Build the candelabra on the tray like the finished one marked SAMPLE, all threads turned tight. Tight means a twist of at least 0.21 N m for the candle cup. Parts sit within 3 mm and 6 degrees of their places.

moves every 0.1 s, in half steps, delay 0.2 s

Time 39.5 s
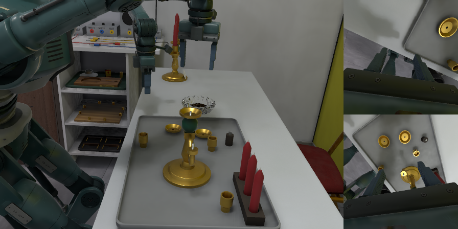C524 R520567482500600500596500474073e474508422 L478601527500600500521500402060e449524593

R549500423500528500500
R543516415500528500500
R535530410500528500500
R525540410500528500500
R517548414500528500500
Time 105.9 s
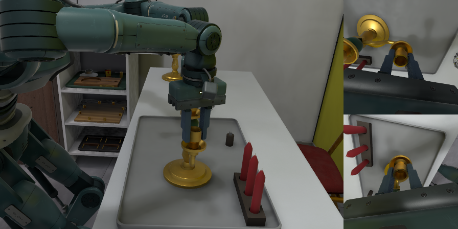C524 R513586407500600500402500480029e451520367 L513584464500600500529500596029e472533528

R502502496500606500500 L502504500500562500500
R500502496500600500500 L502504500500522500500
R500502496500564500500
R500502498500524500500
hold
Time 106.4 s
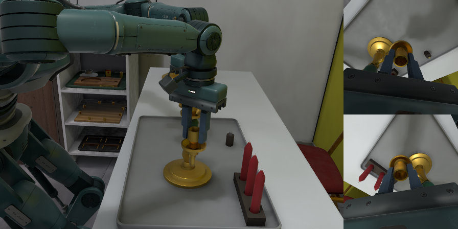C524 R513586407500600500423500563029e451521366 L513584464500600500577500564029e472533528

hold
R500502496500454500510e498498500 L502504500500454500510
R500502496500406500509 L502504500500408500509
R500502498500388500500 L500502500500390500500
R500500500500390500500 L498500500500390500500e500488498
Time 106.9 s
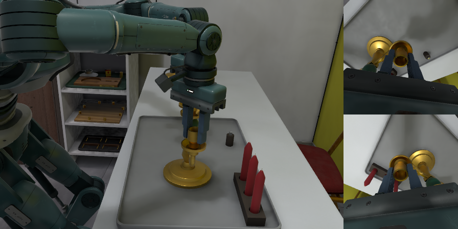C524 R513586407499600500415500553037e451521366 L513584464500600500560500580037e472533528

R500500502500390500500 L500500500500390500500
R500500500500390498500 L500500500500390500500
R500500500500388498500e498502498 L500500500500388500500
R500500500500388500500 L500500500500388500500
R502500502500390500500 L500500500500390500500
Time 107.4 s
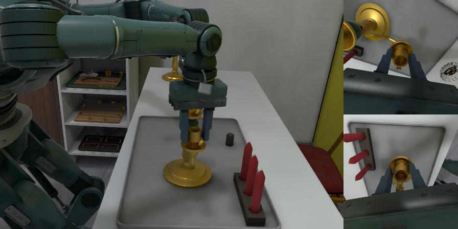C524 R513586407500600500411500454038e451523365 L513584464500600500462500592038e472531528

R500500500500390500500 L500500500500390500500
R500500498500390500500 L500500500500390500500
R500500500500390498500e498502498 L500500500500390500500
R500502500498388498500 L500500500502388500500
R500500500498388500500 L500500498502388500500
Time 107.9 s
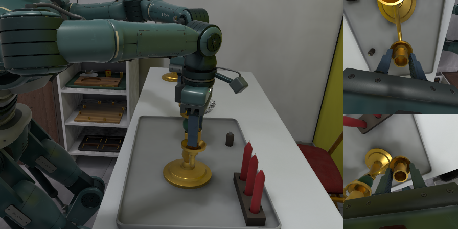C524 R513586407500600500495500400038e451525365 L513584465500600500401500514038e472530528

R500500500500390500500 L500500498500390498500
R500500500500390500500e498502498 L500500500500390498500
R498500500500388500500 L500500502500388500500
R500500500500388500500 L500500500500388500500
R500500500500390500500 L500500500500390500500e496484498
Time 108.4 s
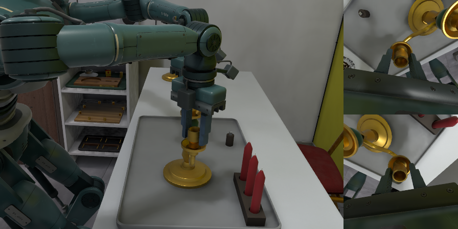C524 R513586407500600500578500437038e451526365 L513584464500600500430500428038e472528527

R500500500500390500500 L500500500500390500500
R500500500500388498500e498502498 L500500500500390500500
R500502500500390500500 L500500500500390500500
R500500500498390500500 L500498500500390500500
R500500500498390500500 L500500500500390500500
